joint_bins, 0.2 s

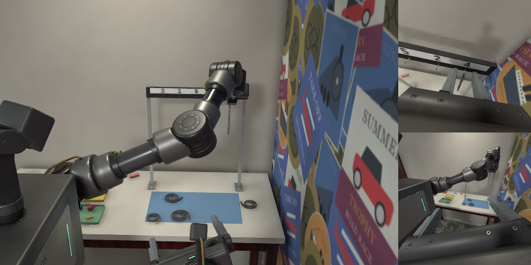R joints 73 34 -25 117 -58 35 -99, 412 -69 407, -23 97 -11, 93 25 26, 110. L joints 110 1 68 66 60 23 93, 538 718 404, 1 84 -54, 100 -1 0, 33. Torso joints 598. Camera 442 -674 882, -1 91 -41, 100 2 1

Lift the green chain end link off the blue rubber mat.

128 128 128 128 128 128 128 255 128 126 127 130 129 128 128 78 128
